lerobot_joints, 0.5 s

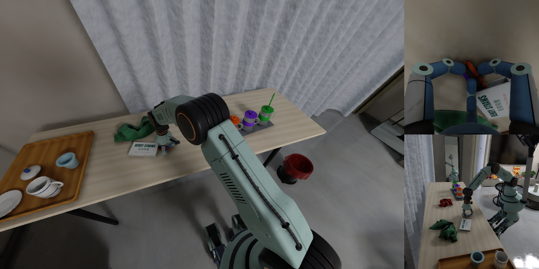R joints -22 47 73 -1 49 -82, 543 249 787, 1 6 -100, -26 96 6, 24, tips 0 -20 133, 17 10 132, -18 10 133. Torso joints 207. Base. Head -18 50. Camera 49 186 1451, 61 -20 -77, -31 -95 0
{"j1.pos": -22.2, "j2.pos": 46.6, "j3.pos": 73.3, "j4.pos": -0.9, "j5.pos": 48.8, "j6.pos": -82.3, "grip.pos": 17, "thumb_x.pos": 0.0, "thumb_y.pos": -19.9, "thumb_z.pos": 132.6, "index_x.pos": 17.5, "index_y.pos": 9.9, "index_z.pos": 132.4, "middle_x.pos": -17.6, "middle_y.pos": 10.1, "middle_z.pos": 132.7, "t1.pos": 207.0, "forward.pos": 0.0, "left.pos": 0.0, "turn_left.pos": 0.0, "pan.pos": -18.0, "tilt.pos": 50.0}

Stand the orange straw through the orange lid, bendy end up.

{"j1.pos": -22.2, "j2.pos": 47.6, "j3.pos": 73.4, "j4.pos": -1.4, "j5.pos": 47.3, "j6.pos": -82.2, "grip.pos": 17, "thumb_x.pos": 0.0, "thumb_y.pos": -19.8, "thumb_z.pos": 132.9, "index_x.pos": 17.3, "index_y.pos": 9.7, "index_z.pos": 133.0, "middle_x.pos": -18.1, "middle_y.pos": 9.9, "middle_z.pos": 132.9, "t1.pos": 207.0, "forward.pos": 0.0, "left.pos": 0.0, "turn_left.pos": 0.0, "pan.pos": -17.9, "tilt.pos": 50.0}
